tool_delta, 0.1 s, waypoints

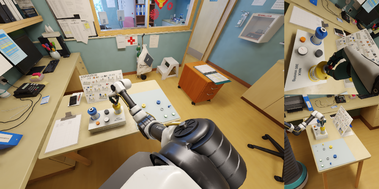R -222 603 510, 0 100 0, -97 0 24, 10, tips 16 35 125, 24 60 125, 6 60 126, -10 42 59, -22 40 54. Base. Head -43 45. Camera 1562, 0 71 70, 100 0 0

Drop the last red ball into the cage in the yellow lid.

R501499509500500500490t500508498i499497499m500494498r500500500l501500500 B500501501 E503500
